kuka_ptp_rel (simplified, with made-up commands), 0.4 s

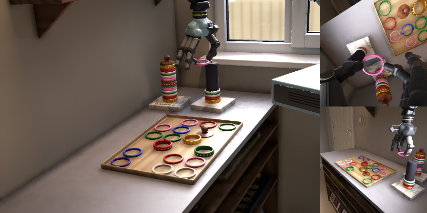R joints -25 29 -23 108 15 46 -92, 674 77 235, 0 1 -100, 7 100 1, 52, tips 0 -39 163, 30 95 176, 0 37 167, -30 102 173. Torso joints 523. Camera -699 1263 671, 78 -54 -33, -59 -80 -8

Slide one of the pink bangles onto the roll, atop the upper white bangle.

PTP_REL {A1 2.91, A2 1.50, A3 -3.78, A4 -2.09, A5 2.52, A6 1.70, A7 2.69}
GRIP(37.4)
